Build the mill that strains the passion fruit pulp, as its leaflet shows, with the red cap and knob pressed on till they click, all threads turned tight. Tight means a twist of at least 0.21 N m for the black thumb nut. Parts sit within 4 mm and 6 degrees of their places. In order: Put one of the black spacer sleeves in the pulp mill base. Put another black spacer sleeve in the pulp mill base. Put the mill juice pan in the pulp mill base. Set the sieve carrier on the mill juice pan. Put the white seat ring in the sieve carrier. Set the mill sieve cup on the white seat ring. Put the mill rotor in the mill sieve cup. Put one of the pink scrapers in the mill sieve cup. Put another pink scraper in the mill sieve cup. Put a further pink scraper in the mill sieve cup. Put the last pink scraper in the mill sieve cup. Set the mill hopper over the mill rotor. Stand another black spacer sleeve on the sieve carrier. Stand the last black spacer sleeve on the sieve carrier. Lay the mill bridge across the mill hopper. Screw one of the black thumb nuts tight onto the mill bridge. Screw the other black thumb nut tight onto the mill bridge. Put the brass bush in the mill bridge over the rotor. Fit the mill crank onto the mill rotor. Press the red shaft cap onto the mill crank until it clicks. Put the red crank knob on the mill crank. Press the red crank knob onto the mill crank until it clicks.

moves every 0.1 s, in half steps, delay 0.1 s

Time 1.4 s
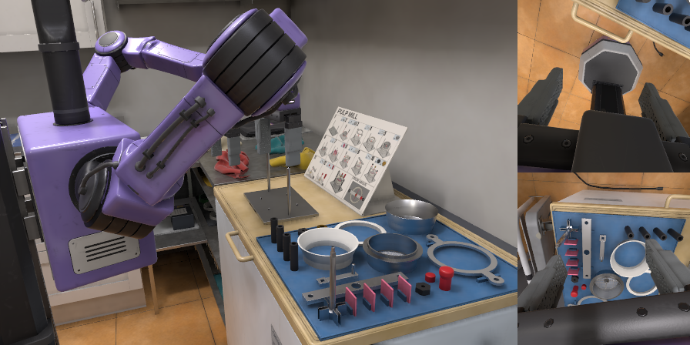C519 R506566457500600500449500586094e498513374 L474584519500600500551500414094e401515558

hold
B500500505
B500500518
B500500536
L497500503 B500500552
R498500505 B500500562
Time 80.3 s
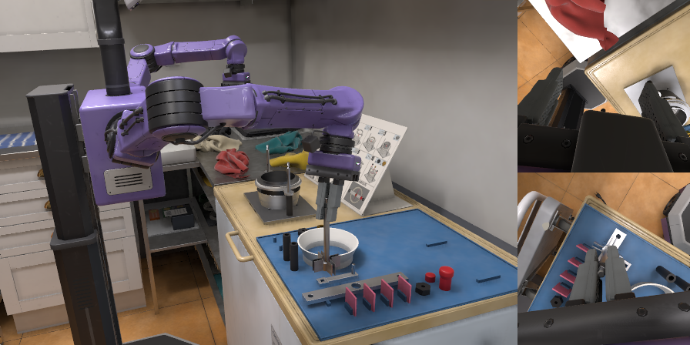C519 R528594450483594470414500551012e466533424 L477576660500600500589500454094e393526662

R483438622500464500500
R482444625500466500500
R482448627501466502500
R483452629503464501500
R484454630503464501500
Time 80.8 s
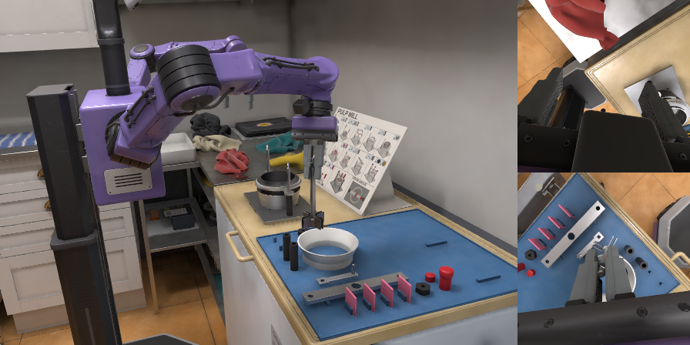C519 R525582475490594466404500528012e470522434 L477576660500600500589500454094e393526662

R484456630502464499500
R482458633500466500500
R482462633500466500500
R483466635502464499500
R483470635502464499500
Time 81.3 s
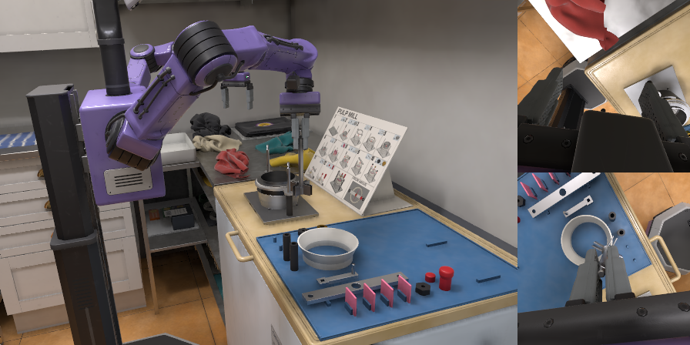C519 R521573503499594465400500503012e476514450 L477576660500600500589500454094e393526662

R484472637502464499500
R484476637502464499500
R482480639502464499500
R482486639502464499500
R482490639500464500500
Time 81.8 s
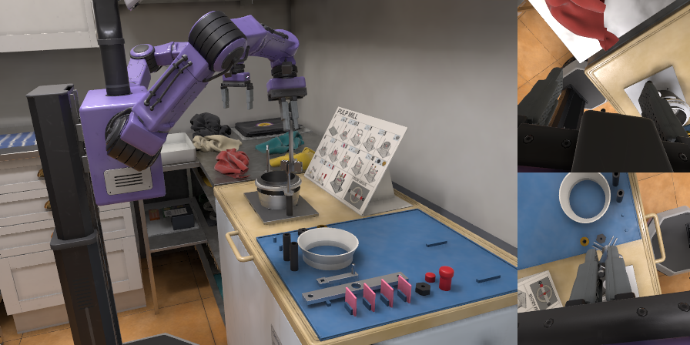C519 R518568531508594466403500477012e479509470 L477576660500600500589500454094e393526662

R482496639500464500500
R482502639502464499500
R482512637502464499500
R483524635502464499500
R486542630502464499500
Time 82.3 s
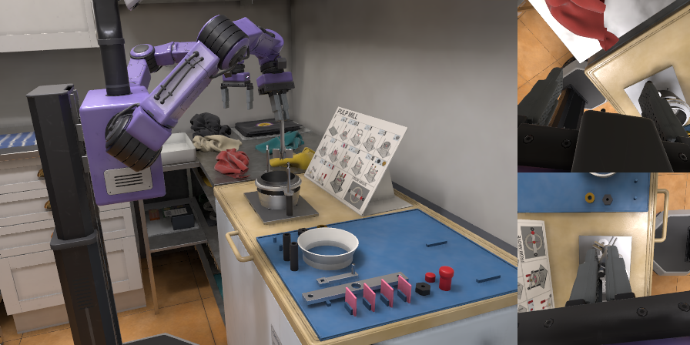C519 R514568560516594469412500453012e480511494 L477576660500600500589500454094e393526662

R487558621503466501500
R490576599502468499500
R492586575502470499500
R497580546502474499500e509536533
R500564523503480501500
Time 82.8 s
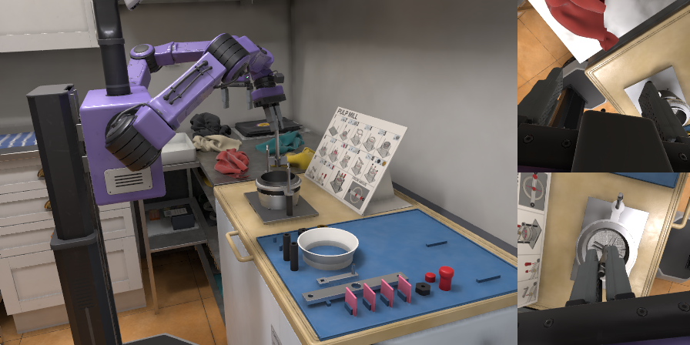C519 R511582581523594474425500434012e480520513 L476576660500600500589500454094e393526662

R501540508
hold
R500504500500498500500
hold
R500498500
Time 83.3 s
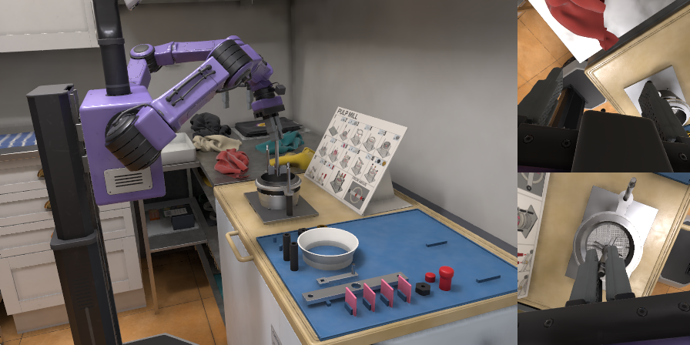C519 R511589583524594476430500428012e481523515 L477576660500600500589500454094e393526662

hold
R500498500500498500500
R500500500500492500500
R500498500499486498500
R502498499499480498500
R502498499499478498500
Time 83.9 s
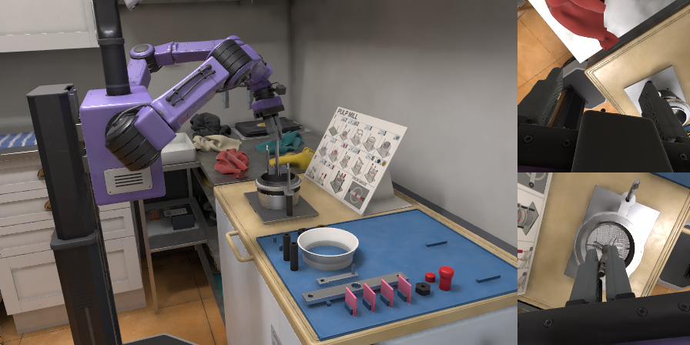C519 R511589583526594477435500424012e481523514 L477576660500600500589500454094e393526662

R502498499500482500500
R500498500500488500500
hold
hold
hold
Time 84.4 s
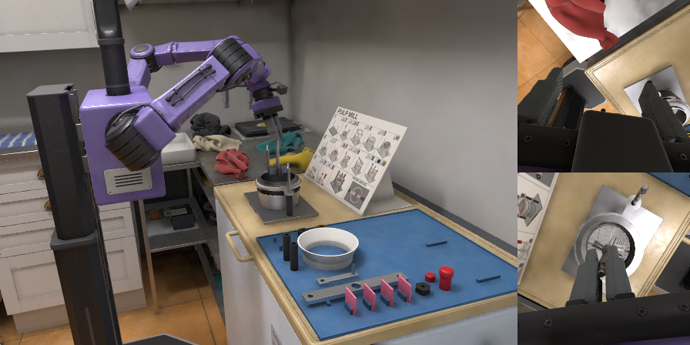C519 R511589583528594480442500419012e482522513 L477576660500600500589500454094e393526662

R499514498
R499532498
R500548500501498502500
R500552500
R500542500
R499532498
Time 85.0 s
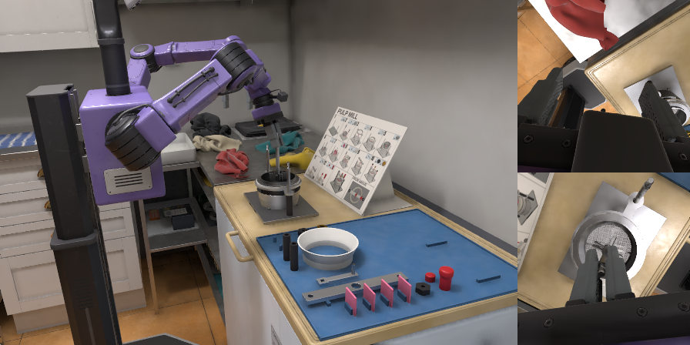C519 R511597583528594480443500418012e484526513 L477576660500600500589500454094e393526662

R498524501
R498522501
R498520501
R500518500
R499512498
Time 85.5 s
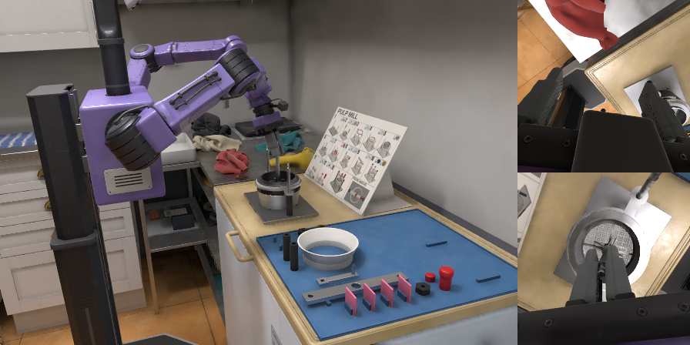C519 R511602583527594480443500418012e485528514 L476576660500600500589500454094e393526662

R499506498
hold
hold
R500500500500500500515
hold
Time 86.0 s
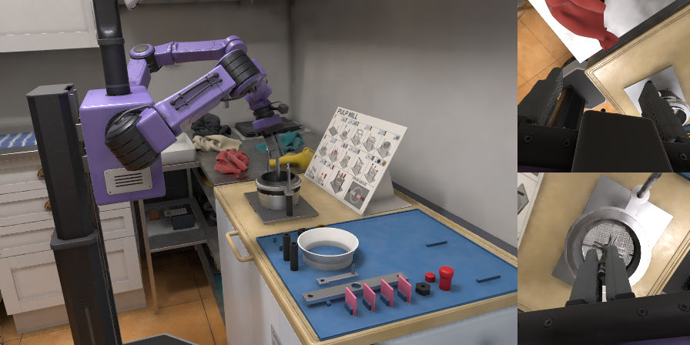C519 R511603583528594480443500418012e485529514 L477576660500600500589500454094e393526662

hold
hold
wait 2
R500478500
R500456500
R500430500
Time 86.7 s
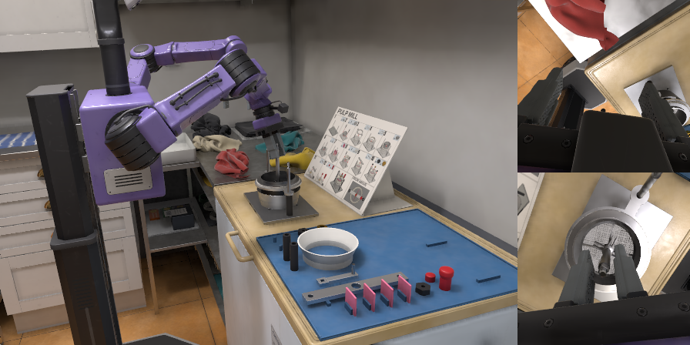C519 R511602583528594480443500418027e485529514 L477576660500600500589500454094e393526662

R501418496
R504426482503504501500
R510442461503506501500
R518466430501510504500
R527482402501512504500
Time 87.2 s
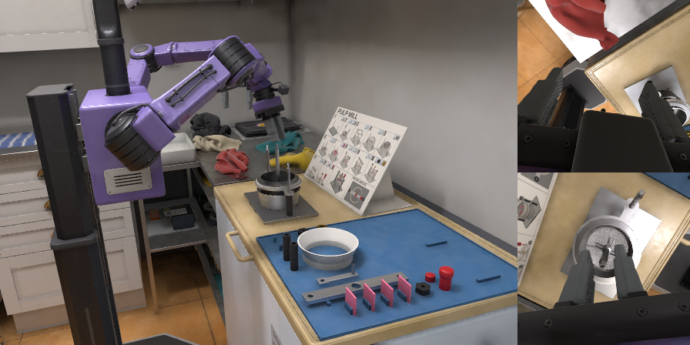C519 R512588580527594481441500419027e483522510 L476576660500600500589500454094e393526662

R533496381502516506500
R535504369504516505500
R536510365504518505500
R534514366504516505500
R534520366502518506500
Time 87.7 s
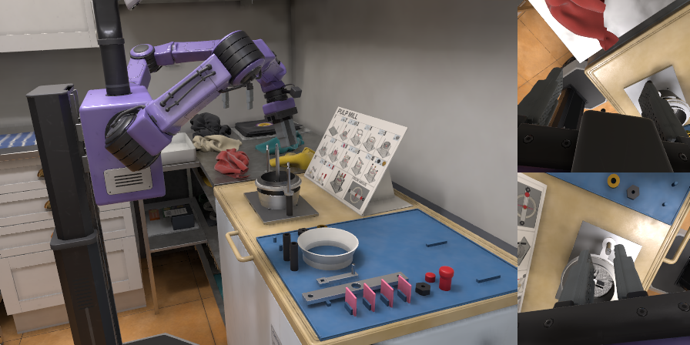C519 R519587555522596481433501426027e488519488 L476576660500600500589500454094e393526662

R535522367502516506500
R537524367503518503500
R537526367503516503500
R535528367503516503500e477518398
R535528367504516505500
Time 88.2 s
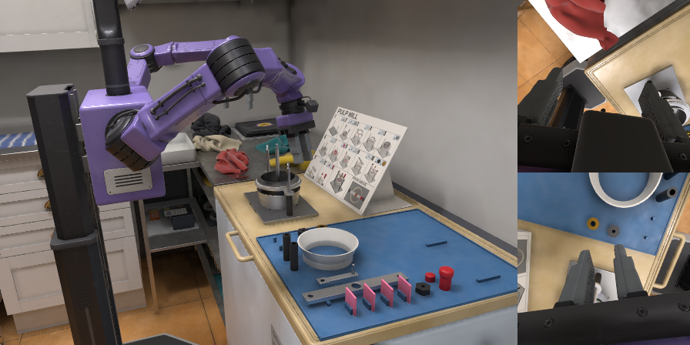C519 R528592525516597482424501435027e487522459 L476576660500600500589500454094e393526662

R535530367504518505500
R535532369504518505500
R535536367503518503500
R535538369503516503500
R535538369503516503500
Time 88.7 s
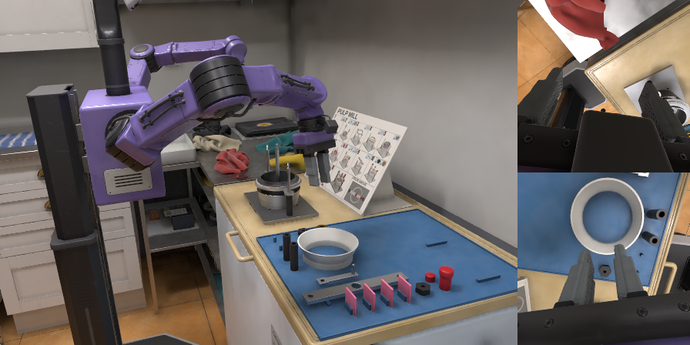C519 R534598500512598484417501444027e482527443 L476576660500600500589500454094e393526662

R536540371503516503500
R536542371503518503500
R536546371503518503500
R534550372503518503500
R535554374503516503500
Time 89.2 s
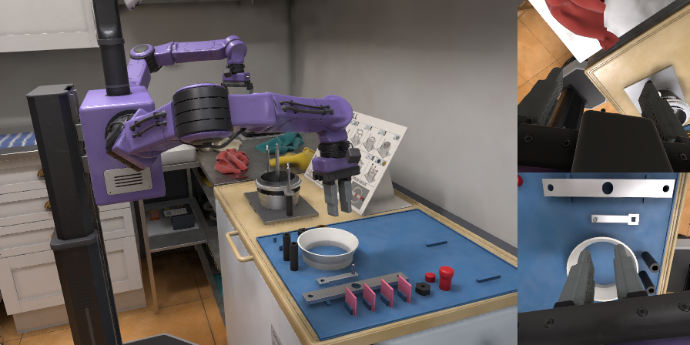C519 R542607474507599486411500455027e475537430 L476576660500600500589500454094e393526662

R534560378504516501500
R533566381504516501500
R531572392504516501500
R525576407503514501500
R518572435503512501500
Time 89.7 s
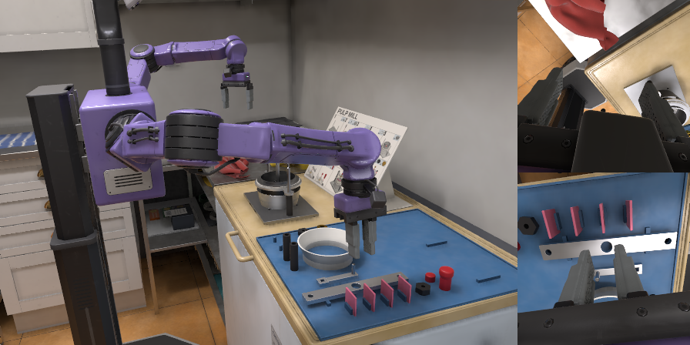C519 R550622448504599490406500466027e472547423 L476576660500600500589500454094e393526662

R510558461502508499500
R506536481502506499500
hold
hold
hold
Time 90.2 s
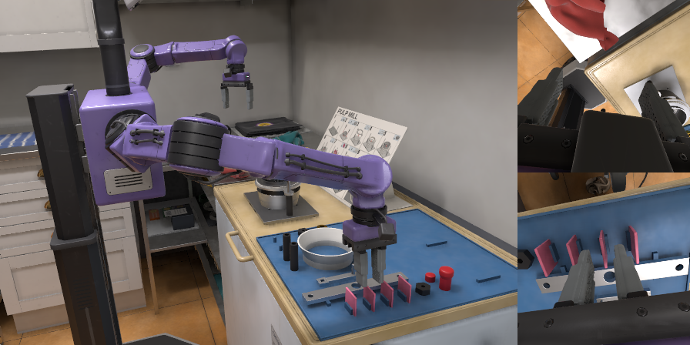C519 R551629443503600491404500470027e473549424 L476576660500600500589500454094e393526662

hold
hold
R499500503
hold
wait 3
R500516500498500501490
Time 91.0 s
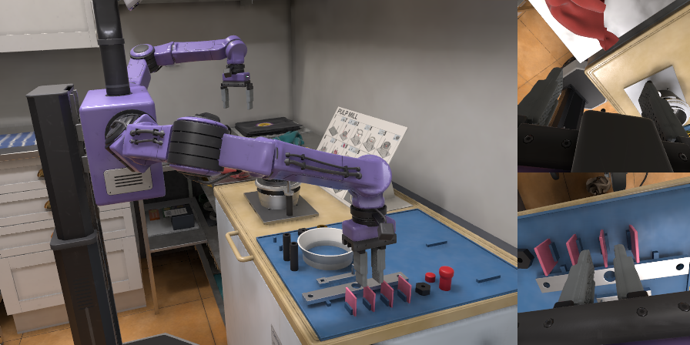C519 R551629443503600491404500470027e473549424 L476576660500600500589500454094e393526662

R500532500498502501500
R500542500
R500538500
R500526500
hold
